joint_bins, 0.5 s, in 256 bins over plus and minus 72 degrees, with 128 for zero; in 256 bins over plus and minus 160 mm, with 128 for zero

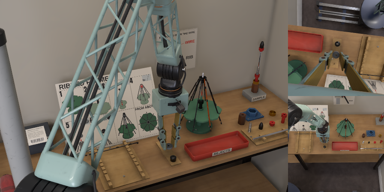R joints -47 50 108 0 23 -42, 538 543 65, 0 -1 -100, -100 2 0, 31. Torso joints 162. Camera 8 -562 1036, 31 80 -52, 93 -37 -1

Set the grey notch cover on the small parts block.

128 132 128 128 124 128 63 128
